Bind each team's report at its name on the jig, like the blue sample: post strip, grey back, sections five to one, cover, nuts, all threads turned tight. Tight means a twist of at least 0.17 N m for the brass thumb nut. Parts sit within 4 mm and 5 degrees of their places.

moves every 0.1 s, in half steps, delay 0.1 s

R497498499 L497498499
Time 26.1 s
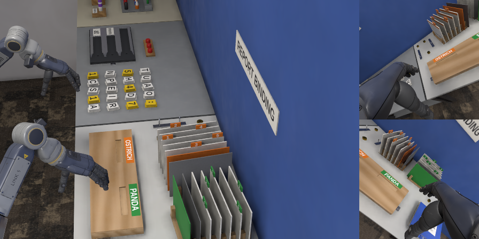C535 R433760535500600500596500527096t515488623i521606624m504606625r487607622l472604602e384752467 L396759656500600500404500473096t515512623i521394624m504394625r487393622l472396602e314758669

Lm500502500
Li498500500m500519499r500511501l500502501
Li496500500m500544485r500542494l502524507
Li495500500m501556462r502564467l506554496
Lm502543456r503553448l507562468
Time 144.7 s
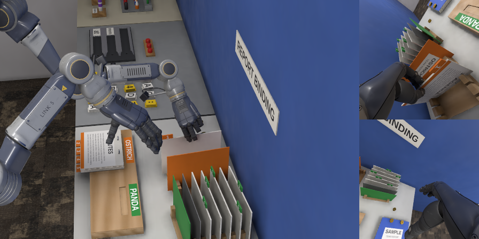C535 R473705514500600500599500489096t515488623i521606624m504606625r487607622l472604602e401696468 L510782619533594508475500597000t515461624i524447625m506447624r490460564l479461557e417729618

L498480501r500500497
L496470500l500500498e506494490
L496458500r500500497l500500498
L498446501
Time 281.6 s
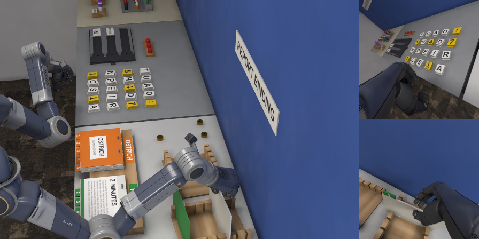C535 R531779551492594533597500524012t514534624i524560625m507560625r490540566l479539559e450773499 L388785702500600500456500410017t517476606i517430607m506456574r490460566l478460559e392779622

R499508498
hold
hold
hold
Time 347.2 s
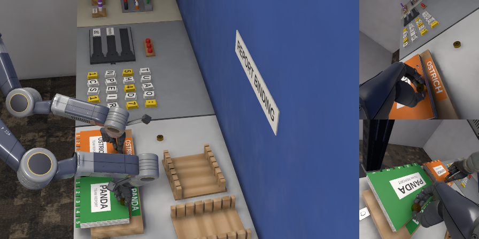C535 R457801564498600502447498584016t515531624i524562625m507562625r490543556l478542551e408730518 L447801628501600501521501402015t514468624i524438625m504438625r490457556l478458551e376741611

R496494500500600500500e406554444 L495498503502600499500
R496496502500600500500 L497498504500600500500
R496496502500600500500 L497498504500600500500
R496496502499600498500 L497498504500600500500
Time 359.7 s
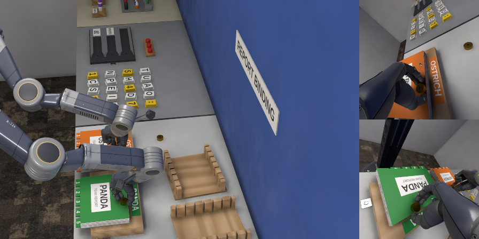C535 R457801565500600500425500566029t515525624i523569625m507569626r490540566l478539560e412727523 L447802628500600500548499412030t515475624i524431625m506431625r490459566l478461560e383732607

hold
hold
R499500503
R497498504 L497500504
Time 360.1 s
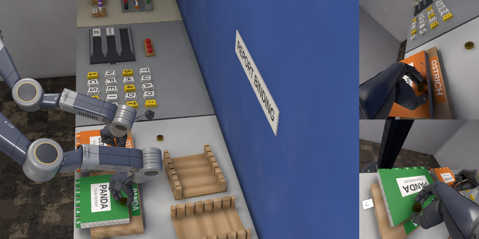C535 R456801564500600500425500566029t515525624i523569625m507569626r490540566l478539560e412727523 L447801628500600500548500412030t515475624i524431625m506431625r490459566l478461560e383732608

hold
R496498502 L495498503
hold
hold
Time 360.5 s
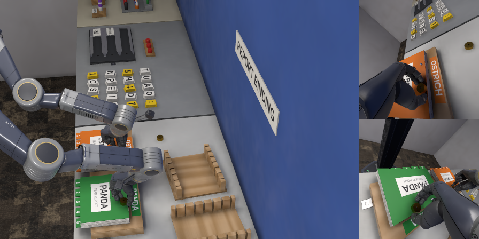C535 R457801564500600500425500566029t515525624i523569625m507569626r490540566l478539560e412727523 L447801628500600500548499412030t515475624i524431625m506431625r490459566l478461560e383732608

R497498499t500502500m500497500 L498498501500502500500t500499500i500501500m500502500
R497498499500502500500t500505500i500497501m500494500 L500498500500504500500t500496500i500504500m500505500
R496496500500504500500 L498498501500506500500
R495496503500512500500t500504500i500496500 L496498502500512500500t500496500i500504500m500505500
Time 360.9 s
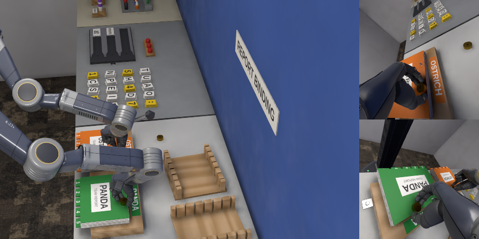C535 R457801564500600500426500567024t515528624i524568626m507565626r490540566l478539560e412727523 L447801628500600500546500411025t515473624i524433625m506434625r490459566l478461560e383732608

R496496500499542498500t500501500i500499500m499498499e475514457 L496498502500540500500t500496500i500504500m500500499e460522482
R496496500499574498500t501509497i500495498m499494497r500500498l501501499 L498498501500572500500t501496499i499501500m500503499r500500499
R496498500502588499500t502516495i499493498m499491496r500500497l501500497 L496496500500588500500t502484495i498507498m500509496r500500497l501499498
R496498500502592499500t502519493i499491497m500490496e424542439 L494496501500592500500t502477491i498509496m499513495
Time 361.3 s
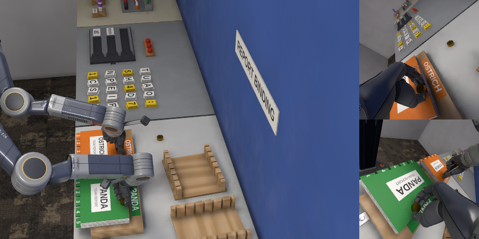C535 R457801564500600499457501590019t514531624i524565625m506563625r490540565l479539559e406731514 L447801628500600499510499400020t516470624i524436625m506435625r490459566l479461560e374738604

R496496502500592500500t503521492i498490497m500488495r500500497l501500497 L496498502499592498500t501476491i498512496m499513495r500500497l501499497
R495496504500592500500t504524490i498488496m499487494r500500497l501501497 L497496504499592498500t500479492i499511496r500500497l501500497e421550534
R495496504499592498500t504526489i498487495m499485493 L498496505501592497500t500478491r500500497
R497496504501592497500t504526490i498488496m499486494r500500497l500500498 L498496505501592497500t499478492r500500497l500500498
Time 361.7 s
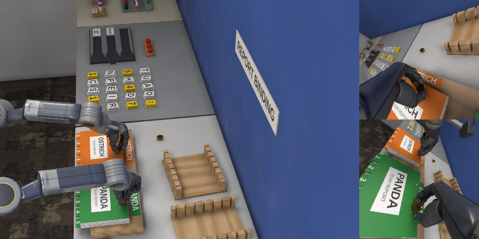C535 R456801564500600499524501597016t514532623i523564625m506563625r490540562l479540555e388740503 L447801628500600499444499417016t517468623i523437624m505437625r490459562l479460556e354751609

R497496504502592499500t504525490l500500498 L497496504500592500500t499480492i498509497m501510495r500500497l500500498
R497496504500592500500t504524491i498489497m500487495r500501497l500500498 L497498504500590500500t499478492i498510497m501511495l500500498
R499498503500590500500t503522492i499490497m500489495r500501497l500501498 L500498504499588498500t499477491m500512495r500499497l500499498
R498498501502588499500t503519494i499492498m500490496 L500498504499588498500l500499498
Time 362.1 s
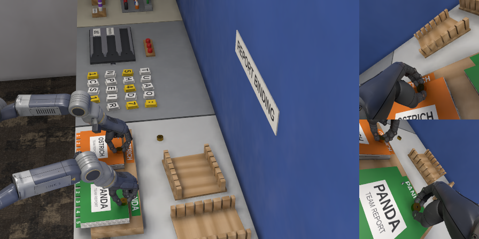C535 R456801564500600499580500560016t515532624i523564625m506562625r490540559l479540553e372750505 L447801628500600500404500472016t517468623i523437625m506437625r490460559l479460554e344759623

R496498502500588500500t503516495i499493498m500492497r500501498l500501499 L499498503500588500500t498479492m499511495
R497498504498588501500t502513496i499494498m500493497l500501499e487528569 L499498503498586501500t498481493i499509497m500510496r500499498l500499498e538496501
R497498504497590499500t502512496i499495498m500494497r500501499 L500498504498588501500t497482493i499508497
R497498504497592499500i499496499r499502499e544500530 L500496504497592499500t497483494m501509496r499499499l500499499
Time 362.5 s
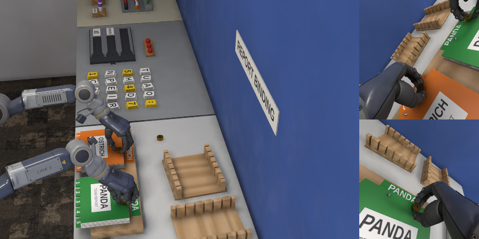C535 R456801564500600501600500498017t514531624i524564625m507563625r490541557l478541551e363759521 L447801628500600500407499536016t516468623i523437625m505437625r490458557l478459551e347760629

R497498504498592501500t503513496i499495499m499493497 L500496504497592499500r499499499
R499498503500592500500t503518494i499492498m499490496 L500496504498592501500
R497498504500592500500t503521492i499490496m499489495 L500496504500592500500t498481493m499510495
R497498504498592501500i499491497e589470546 L499496503498592501500e594458519
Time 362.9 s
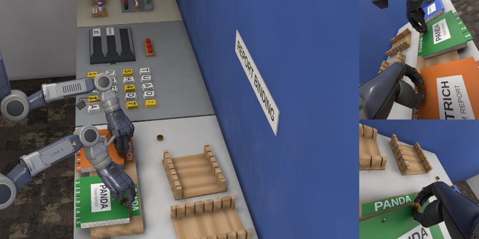C535 R456801564501600501576500435017t514532624i524564625m506563625r490543556l478542551e374758528 L447801629500600500452500588017t515468623i524437624m507436625r490457556l478458551e363756629

R497498504498592501500t504522493i498490497m500488496 L499496503498592501500t499479492i499509497m499512495
R498496501499592503500t504523492i498489497m500487495 L499496503498592501500t500477491i498510497m500513495
R498498501499592503500 L498498501501592502500t500475490i498511496m500513494
R500498500501590502500t504521492i498491497m500489495 L499498498501590502500t500474490i498512496m500515494
